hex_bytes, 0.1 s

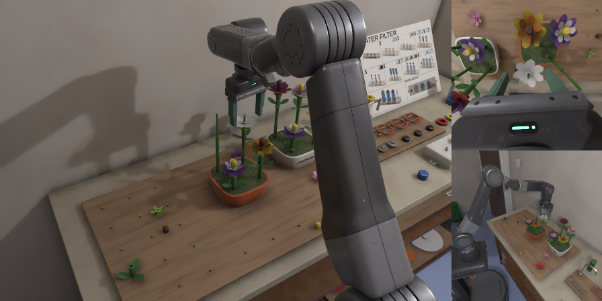R 55 557 888, 0 100 0, -80 0 -60, 78. Base. Camera 794, 0 60 80, 100 0 0

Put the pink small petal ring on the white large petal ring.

8BC7757D78008037F27D1800800800
